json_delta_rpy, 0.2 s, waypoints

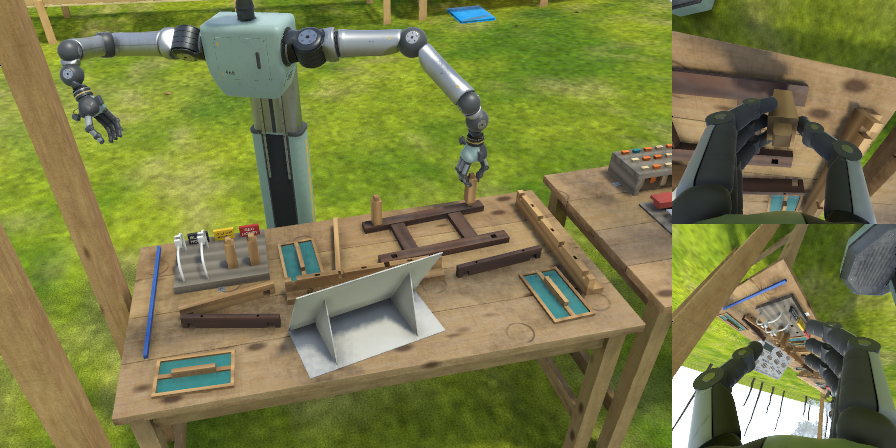R 448 -397 381, 28 50 -82, -96 7 -29, 49, tips 0 -34 145, 23 33 146, 0 33 146, -23 33 146. L 114 821 138, -2 1 -100, -51 86 1, 27, tips 0 21 145, 23 -16 146, 0 -24 147, -23 -18 146. Base. Camera 1938 865 1251, -77 -24 -59, -26 96 -6

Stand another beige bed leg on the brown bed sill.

{"right": {"position": {"x": -0.1, "y": 0.0, "z": 0.0}, "rotation": {"roll": 0.1, "pitch": 0.0, "yaw": 0.0}, "thumb": {"thumb_x": 0.0, "thumb_y": -0.4, "thumb_z": 0.1}, "index": {"index_x": 0.0, "index_y": -0.1, "index_z": 0.0}, "middle": {"middle_x": 0.0, "middle_y": -0.1, "middle_z": 0.0}, "ring": {"ring_x": 0.0, "ring_y": -0.1, "ring_z": 0.0}}, "left": {"position": {"x": -1.0, "y": 0.1, "z": -9.7}, "grip": 0.10, "thumb": {"thumb_x": 0.0, "thumb_y": -5.0, "thumb_z": -1.4}, "index": {"index_x": 0.0, "index_y": -0.2, "index_z": -0.2}, "middle": {"middle_x": 0.0, "middle_y": 12.4, "middle_z": -3.7}, "ring": {"ring_x": 0.0, "ring_y": -1.0, "ring_z": 0.3}}, "base": {"forward": 0.0, "left": 0.1, "turn_left": 0.0}}
